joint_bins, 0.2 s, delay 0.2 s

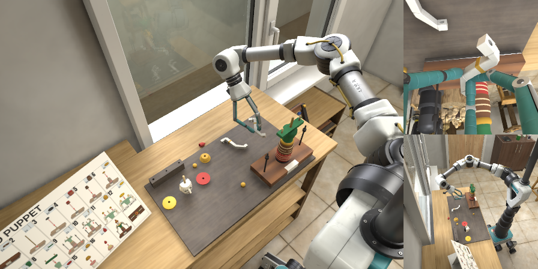R joints 105 41 -121 67 -59 107 -30, 482 -280 124, -62 0 -79, -50 -78 38, 5, tips 0 -19 198, 4 1 199, -3 2 199. Torso joints 313. Base. Camera 67 329 950, 51 -40 -76, -68 -73 -7

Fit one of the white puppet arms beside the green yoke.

131 128 123 132 142 130 186 32 128 128 128 128 128 128 128 128 128 128 128 128 128
